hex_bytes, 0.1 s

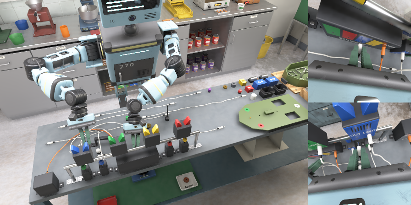R -325 785 570, 17 79 -59, -96 0 -29, 9. L -115 897 618, 2 77 -64, -94 -21 -28, 9. Base. Camera 952, -2 69 72, 100 3 0

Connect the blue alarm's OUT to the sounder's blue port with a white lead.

800800800800800800FF58027FB803800800800FF0800800800
